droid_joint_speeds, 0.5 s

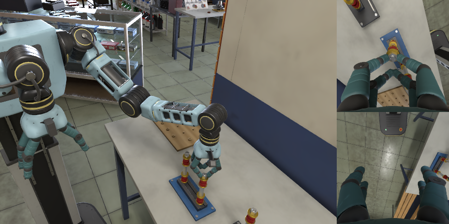R joints 100 19 -83 99 101 -99 -9, 412 -8 392, 0 0 -100, 0 100 0, 112, tips 19 -66 131, 19 66 131, -19 66 131, -19 -66 131. L joints 42 18 4 63 11 -107 37, 559 389 180, 0 0 -100, -65 -76 0, 11, tips 19 14 130, 19 -14 130, -19 -4 130, -19 6 130. Torso joints 887. Base. Camera 883 -94 802, -60 57 -57, 67 74 3

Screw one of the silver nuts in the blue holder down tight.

[0.00, 0.00, 0.00, 0.00, 0.00, 0.00, 0.00, 0.00, 0.000, 0.000, 0.000, 0.000, 0.000, 0.000, 0.000, 0.000, 0.000, 0.000, 0.000, 0.000, 0.03, 0.06, -0.09, -0.06, 0.10, 0.05, -0.45, 1.00, 0.000, 0.000, 0.000, 0.000, 0.000, 0.000, 0.000, 0.000, 0.000, 0.000, 0.000, 0.000, 0.000, 0.000, 0.000, 0.000]
